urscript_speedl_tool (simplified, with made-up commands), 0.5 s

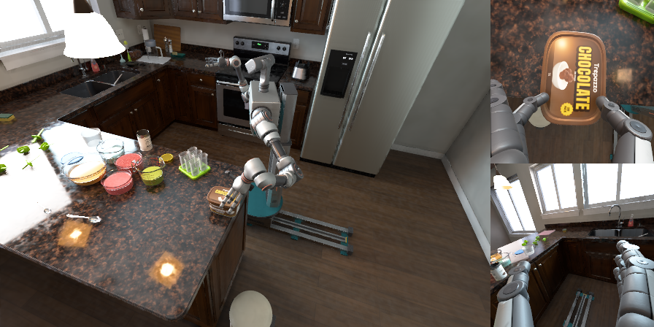R -284 635 2065, -99 7 -11, -10 7 99, 126, tips 0 -75 145, 23 74 147, 0 74 147, -23 74 147. L -29 886 843, -42 89 16, 33 -1 95, 72, tips 0 46 145, 23 -101 131, 0 -44 147, -23 -101 131. Base. Camera 1005, 2 63 78, 100 -4 0

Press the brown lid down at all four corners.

right: speedl(in_tool([0.000, 0.000, 0.000, 0.00, 0.00, 0.00]), a=5)
right: rq_move(0)
right: set_thumb([0.000, 0.000, 0.000])
right: set_index([0.000, 0.000, 0.000])
right: set_middle([0.000, 0.000, 0.000])
right: set_ring([0.000, 0.000, 0.000])
left: speedl(in_tool([-0.045, 0.000, 0.019, 0.00, 0.00, 0.00]), a=5)
left: rq_move(111)
left: set_thumb([0.000, 0.000, 0.000])
left: set_index([0.000, 0.000, 0.000])
left: set_middle([0.000, 0.000, 0.000])
left: set_ring([0.000, 0.000, 0.000])
set_base([0.000, 0.000, 0.000])
